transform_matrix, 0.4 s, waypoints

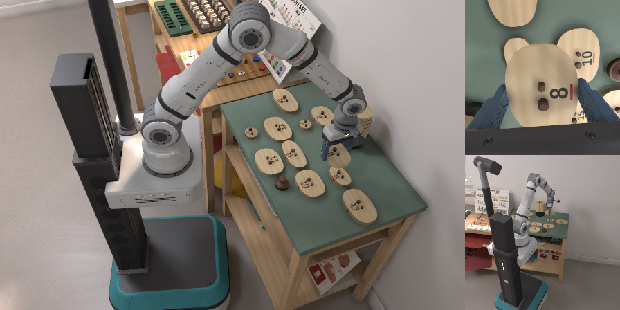R 598 -41 145, 0 -1 -100, -96 -28 0, 77. Base. Camera 183 -897 1156, 6 65 -76, 100 -8 1
matrix: 0.276 -0.961 0.001 0.598 -0.961 -0.276 -0.006 -0.041 0.006 0.001 -1.000 0.145; gripper: 0.077
base: 0.000 0.000 0.000

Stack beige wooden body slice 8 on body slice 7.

matrix: 0.284 -0.959 0.001 0.674 -0.959 -0.284 -0.001 0.071 0.002 -0.001 -1.000 0.200; gripper: 0.066
